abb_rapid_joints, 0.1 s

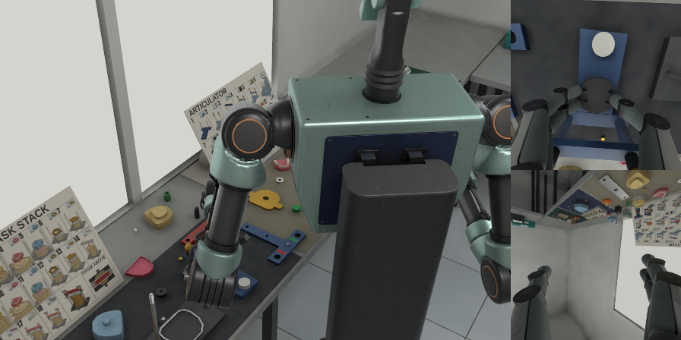R joints -30 9 138 0 -32 -89, 474 -245 1134, 97 4 -25, -7 99 -12, 126, tips 0 -75 146, 12 74 147, -12 74 147. L joints -23 15 114 13 -91 -35, 295 293 861, 0 0 -100, -76 65 0, 41, tips 0 29 146, 12 -29 147, -12 -29 147. Torso joints 867. Base. Camera -869 295 2019, 80 -6 -59, -8 -100 0
T_ROB_R: MoveAbsJ [-29.9,8.6,137.6,-0.4,-31.7,-89.1], vmax, fine, tool0;
T_ROB_R: g_MoveTo 126.1;
T_ROB_R: Set_thumb [0.0,-74.9,145.6];
T_ROB_R: Set_index [11.5,73.6,146.7];
T_ROB_R: Set_middle [-11.5,73.6,146.7];
T_ROB_L: MoveAbsJ [-22.6,14.6,114.5,13.4,-90.9,-34.6], vmax, fine, tool0;
T_ROB_L: g_MoveTo 40.7;
T_ROB_L: Set_thumb [0.0,29.1,145.7];
T_ROB_L: Set_index [11.5,-28.6,146.7];
T_ROB_L: Set_middle [-11.5,-28.8,146.9];
Set_torso [867.3];
Set_base [0.0,0.0,0.0];

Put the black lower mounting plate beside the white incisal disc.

T_ROB_L: MoveAbsJ [-22.9,14.3,114.2,13.1,-90.5,-34.3], vmax, fine, tool0;
T_ROB_L: g_MoveTo 26.2;
T_ROB_L: Set_thumb [0.0,7.5,138.8];
T_ROB_L: Set_index [11.5,-13.4,142.6];
T_ROB_L: Set_middle [-11.5,-12.7,142.7];
Set_base [0.0,-0.1,0.0];
